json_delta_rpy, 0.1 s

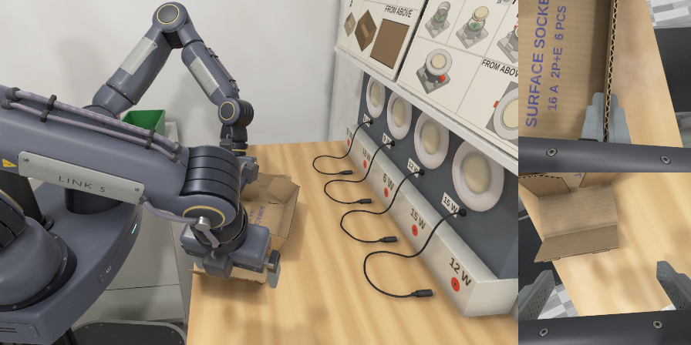R 469 -202 114, 5 40 -92, 97 -23 -5, 109. L 408 113 20, -6 -42 -90, -99 14 -1, 2. Base. Camera 538 -608 517, -7 87 -49, 100 7 -1

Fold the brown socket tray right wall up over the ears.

{"right": {"position": {"x": 0.0, "y": -0.6, "z": -1.8}, "rotation": {"roll": 0.3, "pitch": -0.5, "yaw": 0.9}}, "left": {"grip": 0.00}}
